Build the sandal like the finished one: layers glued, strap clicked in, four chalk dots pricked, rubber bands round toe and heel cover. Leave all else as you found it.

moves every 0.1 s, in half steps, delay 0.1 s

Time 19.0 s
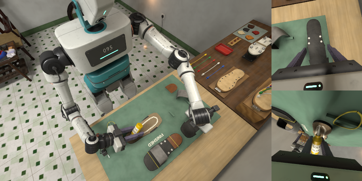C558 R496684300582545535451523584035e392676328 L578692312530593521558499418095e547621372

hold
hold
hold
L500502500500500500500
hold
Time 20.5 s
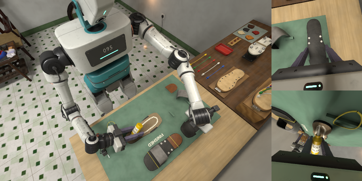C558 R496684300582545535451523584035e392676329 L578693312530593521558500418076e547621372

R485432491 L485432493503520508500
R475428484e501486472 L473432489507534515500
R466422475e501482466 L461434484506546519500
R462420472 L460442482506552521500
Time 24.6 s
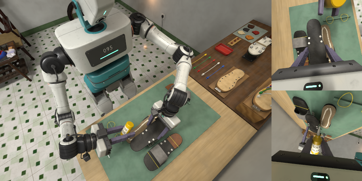C558 R486655293582545535451523584035e391669315 L512674298471593478442501581076e554623381

L467554549
L477550532
L486540519
L493532509
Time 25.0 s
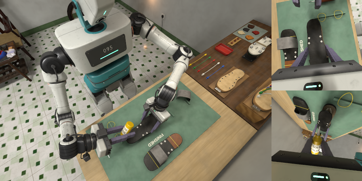C558 R486655292582546535451523584035e391669314 L505684307471593479442500582076e557630388

L498526504
L500522500
L500518500
L500516502
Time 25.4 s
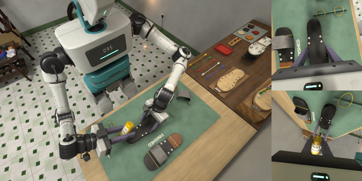C558 R486655292582546535451523584035e391669314 L505690308471593479442500582076e557633390

L502514502
L504514502
hold
hold
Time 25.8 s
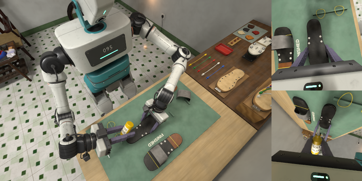C558 R486655293582546535451523584035e391669315 L504691308470593478442500582076e556633390

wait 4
L502506502
L502502500500500498517
L502500500
hold
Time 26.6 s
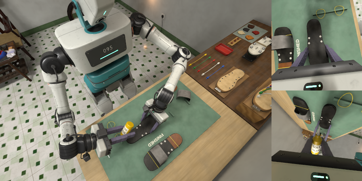C558 R486655292582546535451523584035e391669314 L504691308470593478442500582076e557634390

L500500500
hold
hold
hold
R508524503500514502500 L507478507
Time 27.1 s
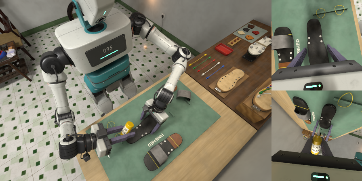C558 R486655292582546535451523584035e391669314 L505691308471593479442501582093e556633390

R516552505500530504500 L517458516500500500484
R521572510500542502500e477544598 L527460533505500494500
R523580510500548500500e480544621 L535472550509500489500
R519568508500542498500 L546484571514500483500
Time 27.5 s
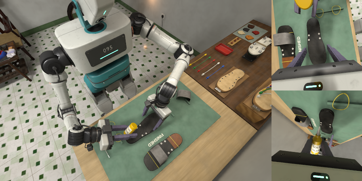C558 R490667294587547514472522593035e388675326 L509683313474594480442501582093e559630393

R514548505498530496500 L552494585516502479500
R506526505498516498500 L556498592518502478500
R502508502500506500500 L557500594518500476500
R500500500 L557498594518500476500
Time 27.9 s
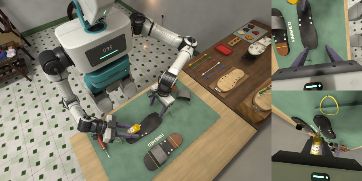C558 R492676295589545497491524597035e386680345 L519682329486599489443501582078e565625401

L557496594518500476500
L559496594520500476500
L558496592520500476500
L556496590518500476500e514474544
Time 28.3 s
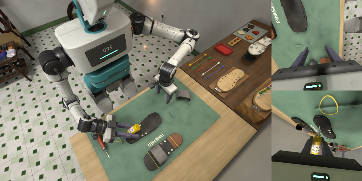C558 R492676295589545497492523597035e386680346 L534681352507600504443501582077e569620411

L554496586518500478500e512464539
L544496570516500481500e509468531
L529496551511500487500e506472523
L516498526e503484512
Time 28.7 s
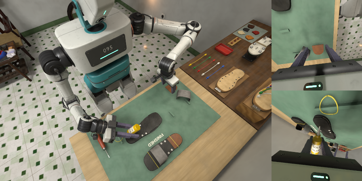C558 R492676295589546497492523597035e386680345 L544680369522596515443501582077e571614420

L505500507502500498500e500494500
L500500500
hold
hold
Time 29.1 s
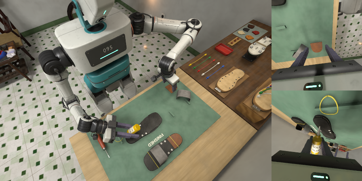C558 R492676295589546497492523597035e386680345 L545680371524596516443500582077e572612421

hold
R514516501
R528530501
R524532500
R514526497
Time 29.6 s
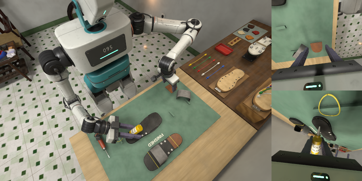C558 R496680295589546497491523597035e388680346 L545680371524596516443500582077e572612421

R511516489
R516506479
R524502482
R531502491
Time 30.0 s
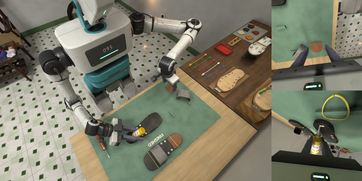C558 R499683292589546497491523597035e390680345 L545680371524596516443500582077e572612421

R532500503
R531500513
R526500523
R519500528
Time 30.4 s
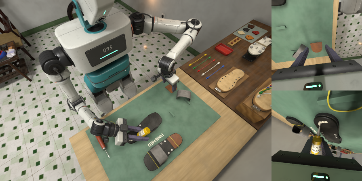C558 R506683293589546497491523597035e395680344 L545680371524596516443500582077e572612421

R507500533
R495500532
R482500524
R471500513
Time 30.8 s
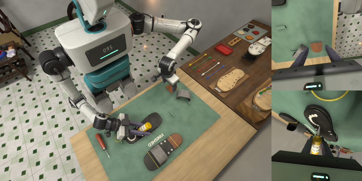C558 R506683300589546497492523597035e396681348 L545680371524596516443500582077e572612421

R468500501
R469500491
R472500481
R478500478
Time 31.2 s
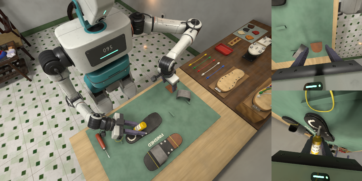C558 R499683300589546497492523597035e390681350 L545680371524596516443500582077e572612421

R487500485
hold
hold
hold
R500478498496498500500
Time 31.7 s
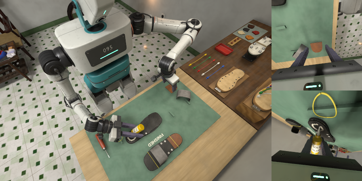C558 R497683297589546497491523597035e388680349 L545680371524596516443500582077e572612421

R498458496488494499500
R493462491478490498500
R489478491470486497500
R489488487462484498500
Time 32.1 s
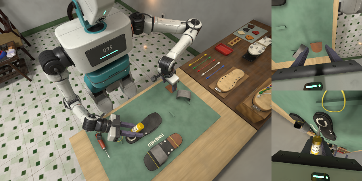C558 R496677296589545497488532594035e387680345 L545680371524596516443500582077e572612421

R487494485454482498500
R485496485450480497500
R483496484448480499500
R484498482448480499500
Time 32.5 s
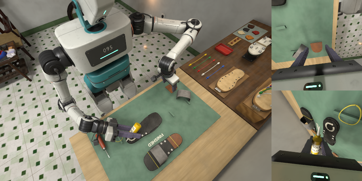C558 R494675293591542494476561576035e380678341 L545680371524596516443500582077e572612421

R484498482448478499500
R484498482446480501500
R484496482446480501500
R483496484446480501500
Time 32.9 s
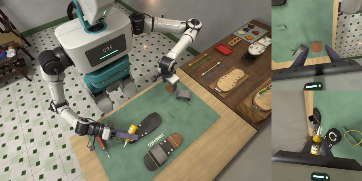C558 R490675290591540493468583546035e371674336 L545680371524596516443500582077e572612421

R484498482446482501500
R484498482446482501500
R484498482446482501500
R484498482446482501500
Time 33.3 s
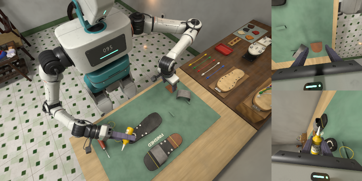C558 R486674285592537490463593499035e364670333 L545680371524596516443500582077e572612421

R484498482445482503500
R483496484445484503500
R483496484445484503500
R484496482445484503500
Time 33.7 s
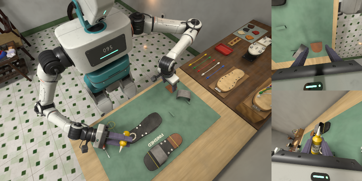C558 R483673282593534488464585461035e357665330 L545680371524596516443500582077e572612421

R484498482445484503500
R484498482443484503500
R484498482443486505500
R486498483445486505500
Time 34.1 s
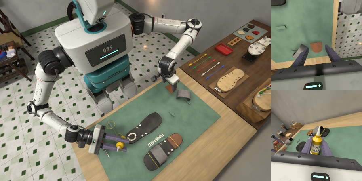C558 R479673278594530486469560426035e352660327 L545680371524596516443500582077e572612421

R485500485449486503500
R485502487453488504500
R489506489459492504500
R491520489466492503500
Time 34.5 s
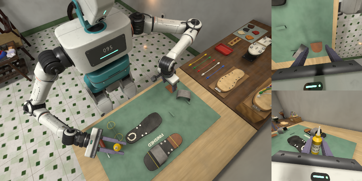C558 R476673274595527484478522405035e349658327 L545680371524596516443500582077e572612421

R493534491472494503500
R494538495484496502500
R498534500
R500528500
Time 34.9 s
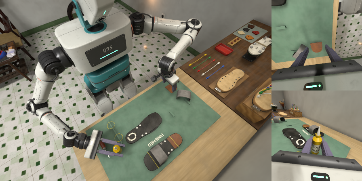C558 R474679273595526483482501402035e351660331 L545680371524596516443500582077e572612421

R500520500
R500510500
hold
hold
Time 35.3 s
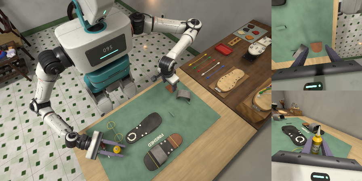C558 R474682273595525483482501402035e352662332 L545680371524596516443500582077e572612421

R500504500
R500500500500500500522
hold
hold
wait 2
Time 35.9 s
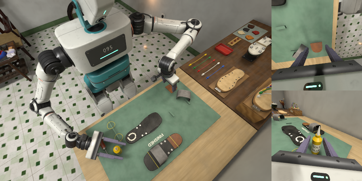C558 R474683273595525482482501402057e352662333 L545680371524596516443500582077e572612421

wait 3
L506520503
L512540503500498500500
L512542505
L510536505
